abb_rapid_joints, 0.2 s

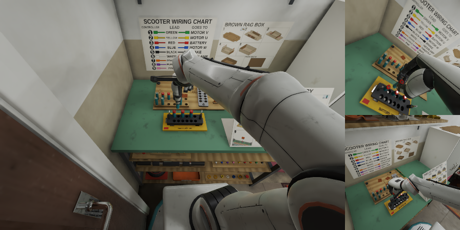R joints -14 -14 122 -28 43 16, 541 97 164, 1 0 -100, 100 -5 1, 7, tips 22 53 176, 34 81 178, 9 82 177, -14 61 80, -31 60 72. Torso joints 371. Base. Camera 19 153 635, 66 -4 -75, -5 -100 0
MoveAbsJ [-13.7,-14.1,122.2,-28.4,42.7,16.3], vmax, fine, tool0;
g_MoveTo 7.4;
Set_thumb [21.9,52.5,175.8];
Set_index [33.8,80.8,177.8];
Set_middle [8.9,81.6,177.5];
Set_ring [-14.1,61.1,79.5];
Set_little [-31.2,59.6,72.3];
Set_torso [371.2];
Set_base [0.0,0.0,0.0];

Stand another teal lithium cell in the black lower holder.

MoveAbsJ [-17.4,-18.0,125.9,-31.5,45.3,20.4], vmax, fine, tool0;
g_MoveTo 0.0;
Set_thumb [20.9,64.0,172.3];
Set_index [32.4,74.1,175.5];
Set_middle [8.9,75.6,174.5];
Set_ring [-14.3,61.1,79.4];
Set_little [-30.7,59.5,72.4];
Set_base [0.1,0.1,0.0];
